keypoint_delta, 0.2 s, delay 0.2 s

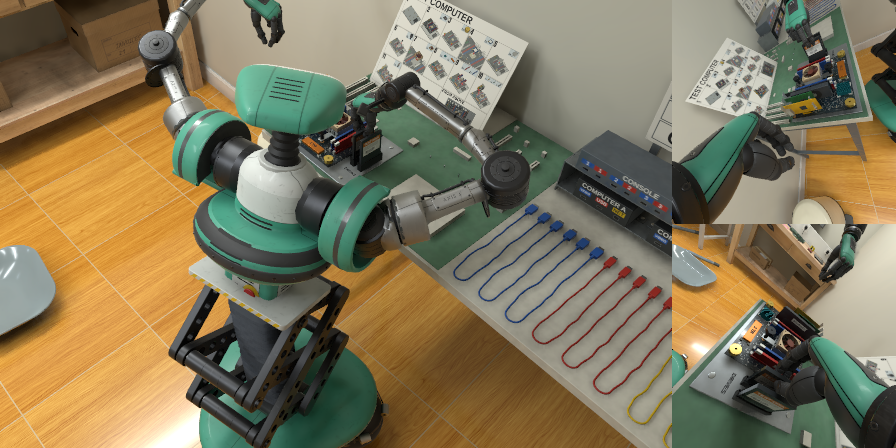R 63 1010 1243, -2 100 4, -64 -5 77, 2, tips 15 37 124, 24 54 125, 7 54 125, -10 42 56, -22 42 51. L -200 941 1564, 0 100 1, -94 -1 34, 6, tips 15 -37 125, 23 -57 126, 6 -57 125, -10 -40 66, -21 -39 60. Base. Camera 1964, -1 74 67, 100 1 0

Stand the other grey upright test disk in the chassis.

R500507500497499504503499497t505535481i496482491m498483490r500501500l501499501 L500500500496500502504500499t500500500m500499501r500500500l500500500 B500500500
